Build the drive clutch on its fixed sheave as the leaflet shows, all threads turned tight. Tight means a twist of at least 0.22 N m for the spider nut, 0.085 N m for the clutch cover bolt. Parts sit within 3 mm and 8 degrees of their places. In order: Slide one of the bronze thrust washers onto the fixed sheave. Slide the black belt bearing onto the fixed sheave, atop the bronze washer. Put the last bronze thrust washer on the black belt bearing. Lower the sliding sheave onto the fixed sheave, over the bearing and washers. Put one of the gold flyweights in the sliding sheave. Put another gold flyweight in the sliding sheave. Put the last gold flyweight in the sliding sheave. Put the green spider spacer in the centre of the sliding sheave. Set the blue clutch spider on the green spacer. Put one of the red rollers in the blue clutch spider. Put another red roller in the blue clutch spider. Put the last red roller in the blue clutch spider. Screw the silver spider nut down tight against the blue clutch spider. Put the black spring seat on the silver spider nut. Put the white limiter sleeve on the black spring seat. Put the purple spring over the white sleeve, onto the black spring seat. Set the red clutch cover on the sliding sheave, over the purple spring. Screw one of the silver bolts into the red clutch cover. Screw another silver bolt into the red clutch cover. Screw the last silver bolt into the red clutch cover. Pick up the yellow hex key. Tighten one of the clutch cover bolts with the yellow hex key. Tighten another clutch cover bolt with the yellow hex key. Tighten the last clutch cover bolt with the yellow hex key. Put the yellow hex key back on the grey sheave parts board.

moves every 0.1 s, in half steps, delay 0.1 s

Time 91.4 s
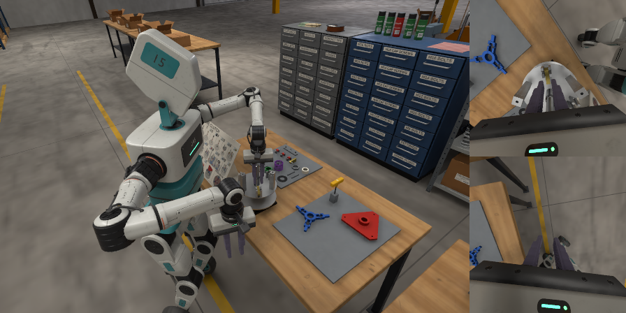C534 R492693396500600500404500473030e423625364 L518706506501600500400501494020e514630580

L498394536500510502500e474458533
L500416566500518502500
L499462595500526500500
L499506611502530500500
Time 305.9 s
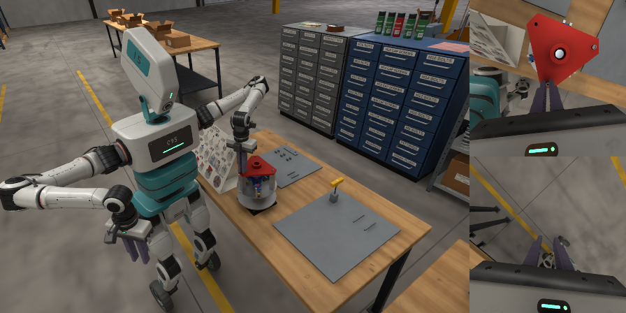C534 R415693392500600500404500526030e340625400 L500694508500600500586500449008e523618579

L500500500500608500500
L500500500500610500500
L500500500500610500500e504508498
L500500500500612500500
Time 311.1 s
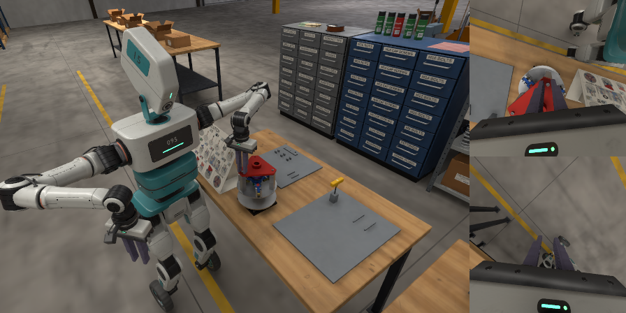C534 R415693392500600500404500526030e340625400 L500694508499600500409499541018e526625579

L500500500500388498500
L500500500500390498500e498494502
L500500500500390500500
L500500500500388500500e496488502
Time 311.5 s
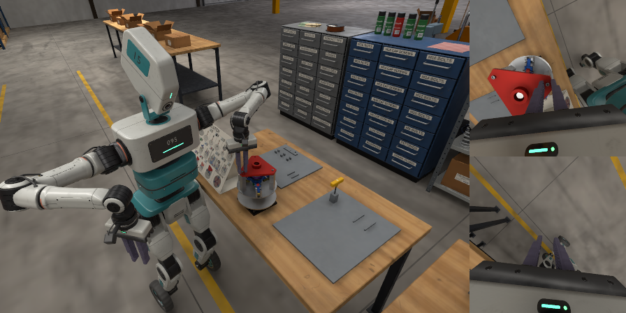C534 R415693392500600500404500526030e340625400 L500694508500600500409500459018e525624579

L500500500500388500500
L500498500500388500500
L500500500502388500500e496486500
L502500500502390500500
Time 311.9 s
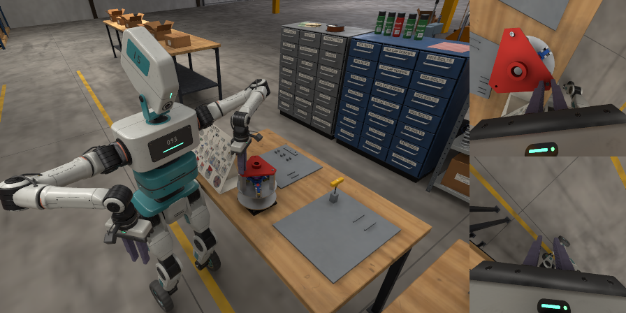C534 R415693392500600500404500526030e340624400 L500694508499600500472500404018e525622579

L500500500502390498500
L500500500500388500500
L500500500500388500500e494488503
L500500502500396500482
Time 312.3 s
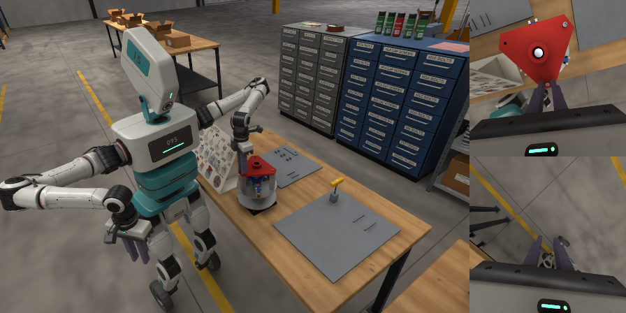C534 R415693392500600500404500526030e340625400 L500694508499600500553501415018e524620579

L498500500502436500500
L500500500
L500500500500498500500
hold
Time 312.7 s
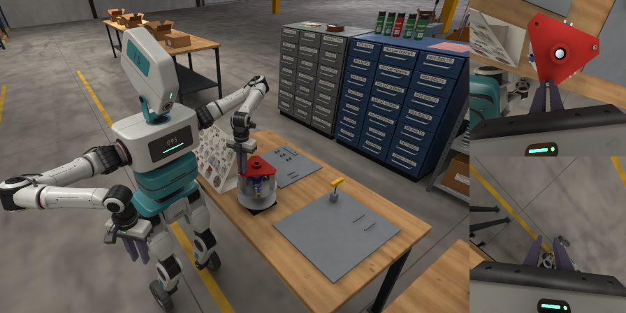C534 R415693392500600500404500526030e340625400 L500694508499600501587501451008e523618579

hold
L500500500500508500500
L500500500500546500500
L500500500500590500500e504506500
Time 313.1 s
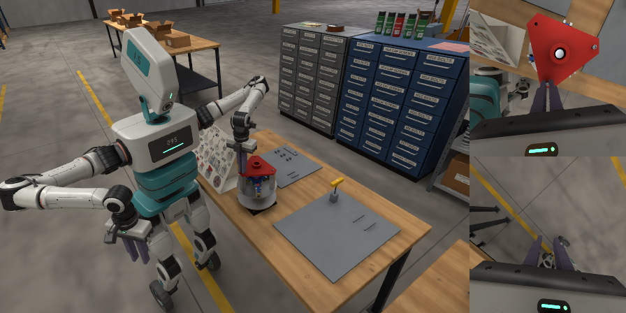C534 R415693392500600500404500526030e340625400 L500694508499600500586501449007e523618579

L502500500500608500500
L500500500500610500500e504508502
L500500500498612500500
L500500500498612500500e500506502
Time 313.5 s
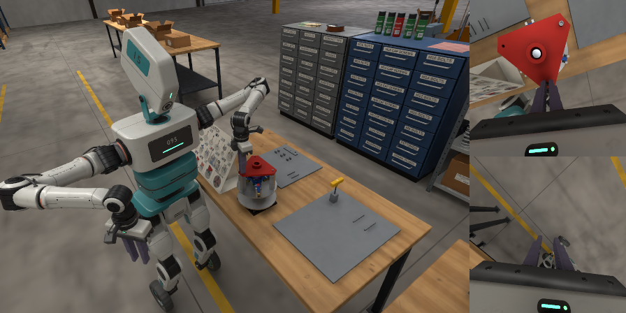C534 R415693392500600500404500526030e340625400 L500694508500600501528501404007e524620579

L502500500500612500500
L502500498500612500500
L500500498500610500500
L500500500498610500500e500506500
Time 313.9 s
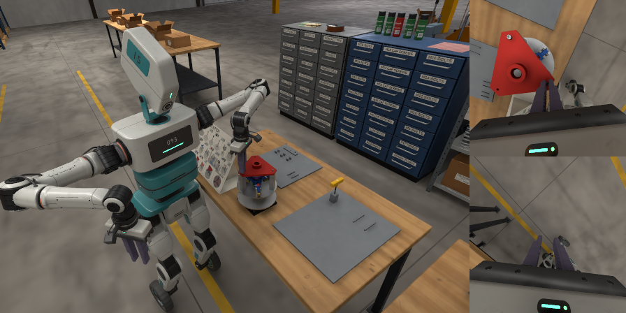C534 R415693392500600500404500526030e340625400 L500694508500600501446500416007e525622579

L500500500498612502500
L500500498500612502500
L500500498500612500500
L500500500498610500500e498502502
